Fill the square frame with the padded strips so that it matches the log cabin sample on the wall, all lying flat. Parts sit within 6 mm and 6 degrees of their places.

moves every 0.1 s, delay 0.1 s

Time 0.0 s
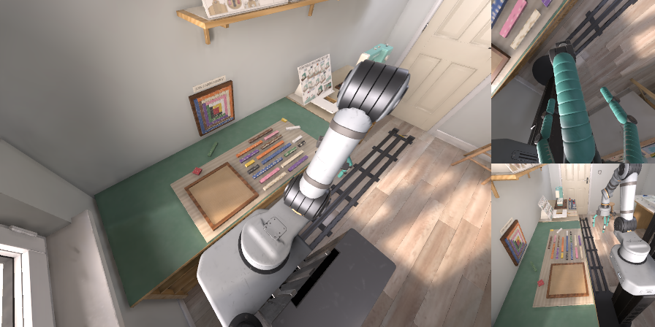C553 R585656359501600500577499563128e558543324 E461552

hold
R500502500
R500506500e500506500
R500512500e499513499
R500518500e499519499
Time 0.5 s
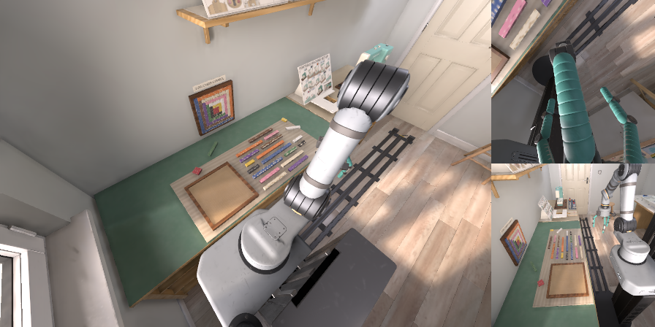C553 R585657359501600500577499563128e558542324 E461552

R500523500e501522501
R500528500e503523504
R500525500e502522503
R500521500e500520500
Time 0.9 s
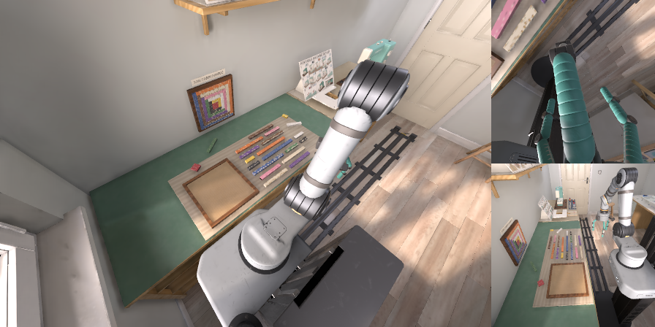C553 R585658359501600500577500563128e558542325 E461552

R500520500e500520499
R500519500e499520499
R500519500e499520499
R500520500e500520500
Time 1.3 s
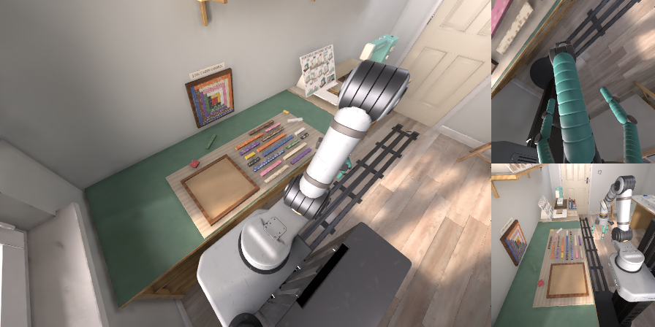C553 R585658359501600500577499563128e558542325 E461552

R500520500e500520500
R500520500e500521500
R500521500e500521500
R500520500e500521500
